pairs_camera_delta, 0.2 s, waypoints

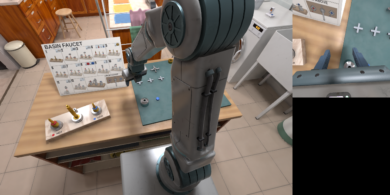R -70 -86 731, -16 34 93, 87 -40 29, 58. Base. Camera 682, 0 -59 -80

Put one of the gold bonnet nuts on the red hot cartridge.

position x=+48 y=-21 z=+21 rotation rx=-2.0 ry=+0.2 rz=-1.4 | base forward=+0 left=+0 turn_left=+0.0
